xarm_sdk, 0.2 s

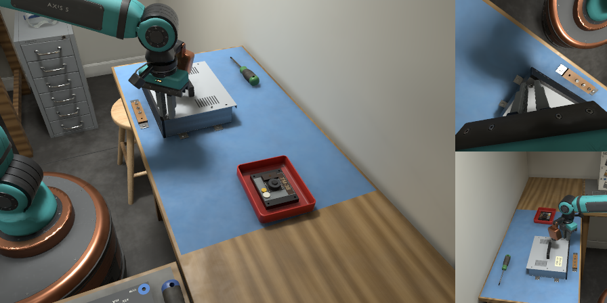R 479 -230 73, 0 0 -100, -60 80 0, 15. Camera 195 -957 633, 40 62 -67, 85 -52 3
arm.set_servo_cartesian([478.8, -230.2, 72.7, -179.8, -0.2, -143.4])
arm.set_gripper_position(113)

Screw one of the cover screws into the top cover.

arm.set_servo_cartesian([479.0, -229.8, 72.6, -180.1, 0.0, -107.6])
